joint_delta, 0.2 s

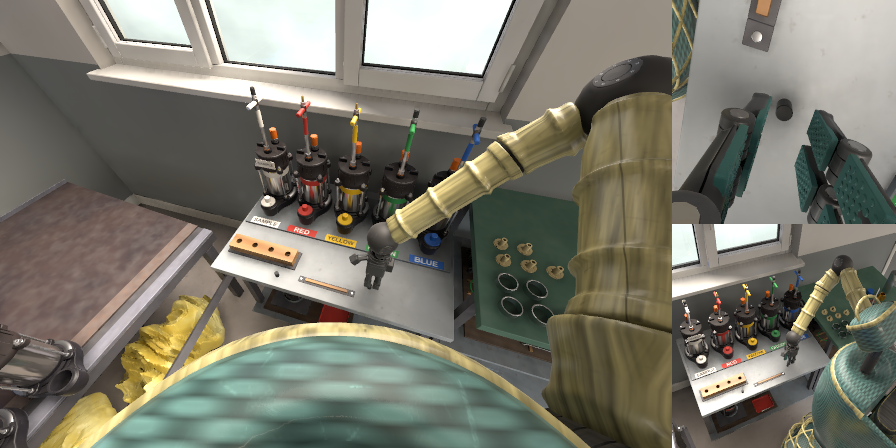R joints 110 27 35 127 -105 -43 23, 514 -113 68, -1 0 -100, 97 -26 -1, 32. Torso joints 657. Base. Camera 128 1 821, 64 2 -77, 3 -100 0

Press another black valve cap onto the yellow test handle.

R494499498497492503505500 B500500500
